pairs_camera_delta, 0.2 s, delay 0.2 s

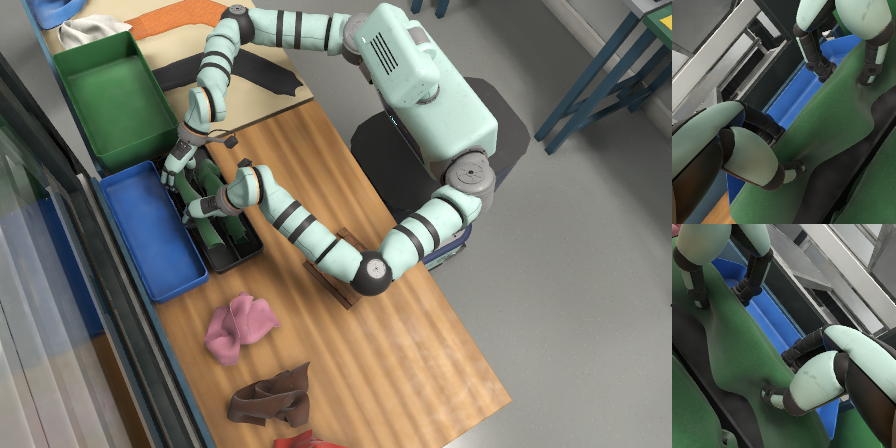R -355 -94 1183, -16 55 82, -66 56 -50, 19, tips 15 25 104, 17 58 106, 4 55 104. L -301 -9 1150, -27 38 89, 93 -13 33, 16, tips 15 -27 103, 17 -58 105, 3 -54 104. Base. Camera 1938, 8 -40 -91

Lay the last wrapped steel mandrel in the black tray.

R: position x=+0 y=+1 z=+4 rotation rx=+0.0 ry=-0.1 rz=-0.1 grip=-15 thumb thumb_x=+0 thumb_y=+19 thumb_z=-7 index index_x=+0 index_y=-16 index_z=-5 middle middle_x=+0 middle_y=-5 middle_z=-2 | L: position x=+0 y=+1 z=+3 rotation rx=-0.1 ry=+0.0 rz=+0.1 grip=-15 thumb thumb_x=+0 thumb_y=-17 thumb_z=-6 index index_x=+0 index_y=+12 index_z=-3 middle middle_x=+0 middle_y=+4 middle_z=-1
